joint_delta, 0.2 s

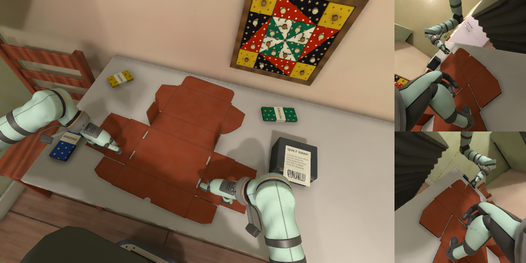R joints 20 40 -14 113 107 -98 -19, 392 -172 33, 1 10 -99, 8 99 10, 28, tips 13 11 91, 13 67 91, 5 37 62. L joints 21 45 -19 113 107 -90 -21, 390 174 34, 2 -10 -99, -9 99 -10, 29, tips 13 -11 91, 13 -68 91, 5 -37 62. Torso joints 255. Base. Camera 189 -165 659, 52 16 -84, 39 -92 6

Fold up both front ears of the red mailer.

R435500513538485509478500t500500500i501500500m500500499 L435502512537480513479500t499501499i500500500m500500500 B500500500
